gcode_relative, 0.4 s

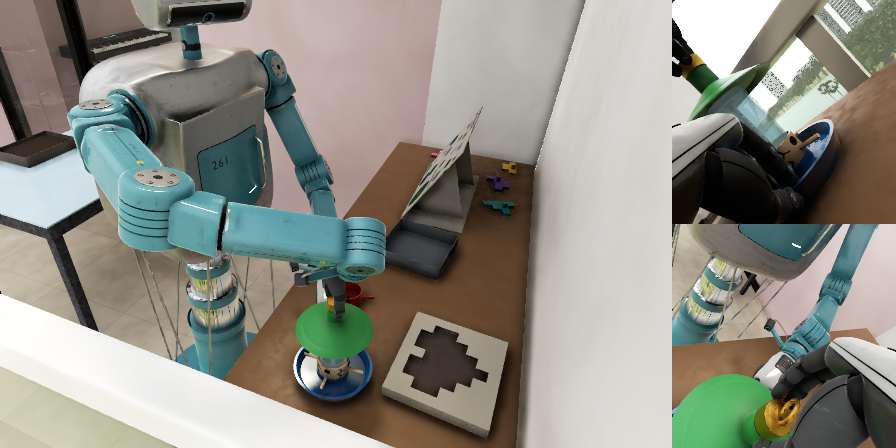R 496 -177 198, 0 -1 -100, -60 80 -1, 40, tips 15 19 124, 24 74 125, 7 74 125. L 449 -116 22, 28 -42 -86, -48 72 -50, 0, tips 15 -41 124, 21 -55 125, 1 -55 125. Base. Camera 767 -711 757, -38 74 -55, 88 47 3

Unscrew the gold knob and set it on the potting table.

T1 G91 G1 X0.5 Y0.1 Z0.2 A-0.1 B0.0 C-46.1 S39.9
T2 M100 (thumb) -1.3 0.4 0.6
